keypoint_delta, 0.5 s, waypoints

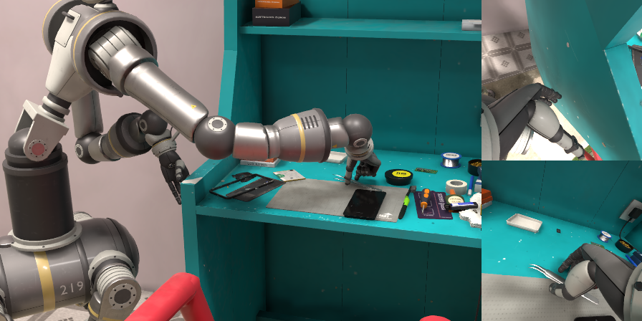R 255 643 1649, -24 94 24, 69 -1 72, 13, tips 13 21 105, 13 57 106, 5 37 62, -8 33 55, -17 33 50. L -157 681 1697, 25 41 -88, -31 -83 -47, 81, tips 13 10 103, 18 -89 104, 3 -89 105, -11 -90 102, -24 -88 86. Camera 1407, -1 34 94, 100 3 0

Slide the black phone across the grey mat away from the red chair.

R500503501509500509490500489t499507500i501491500m500500500r500500499l499499500 L500500500501501500501501500
